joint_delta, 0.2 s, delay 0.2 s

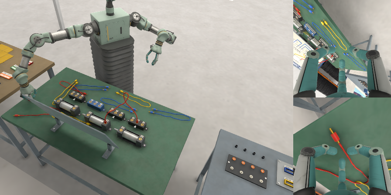R joints 31 96 -89 59 -59 55 46, 144 -775 33, 0 0 -100, 43 90 0, 28, tips 0 -22 132, 19 11 133, -19 11 133. L joints 50 49 -35 129 120 -109 31, 422 155 240, 19 -51 -84, -29 79 -55, 40, tips 0 28 146, 24 -14 146, -24 -14 147. Torso joints 434. Base. Camera 1530 -677 1234, -57 41 -71, 54 84 6

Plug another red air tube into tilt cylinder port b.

R528576606603337596593501t500500500i501499499m500500499 L503500500500502500501499t500500500i501499500m500500500 T499 B500500500
